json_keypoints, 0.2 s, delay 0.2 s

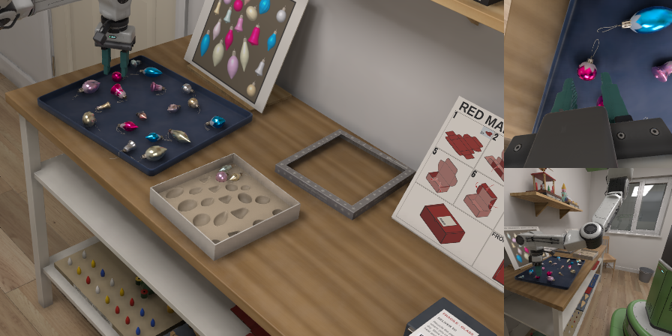R 724 269 48, 0 0 -100, 67 -74 0, 35. Base. Camera -292 -1285 1087, 57 57 -59, 75 -66 9
{"arm": {"points": [724.0, 268.1, 167.6, 705.4, 289.2, 47.7, 742.5, 248.0, 47.5]}, "base": [0.0, 0.0, 0.000]}

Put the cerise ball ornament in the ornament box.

{"arm": {"points": [724.5, 268.1, 148.0, 707.2, 287.7, 28.1, 741.6, 249.6, 27.9]}, "base": [0.1, 0.0, 0.000]}
